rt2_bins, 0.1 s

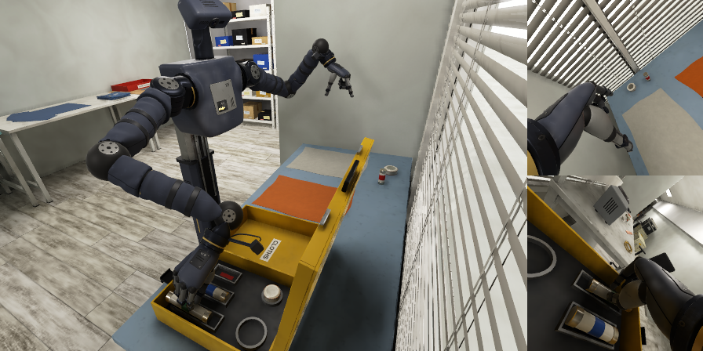R 434 -561 65, -20 -23 -95, 7 -97 22, 0, tips 15 34 125, 16 55 126, 6 43 74, -10 40 66, -22 39 59. L 437 426 346, 0 0 -100, -100 0 0, 72, tips 15 12 123, 15 -106 124, 6 -44 75, -10 -40 66, -21 -39 60. Base. Camera 822 -791 622, -50 72 -48, 84 54 -7

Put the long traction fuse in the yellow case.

0 126 128 129 128 128 128 201 128 128 128 128 128 128 128 128 128 128 128 128 128 128 128 128 128 128 128 128 128 65 128 128 128 128 128 128 128 128 128 128 128 128 128 128 128 128 128 128
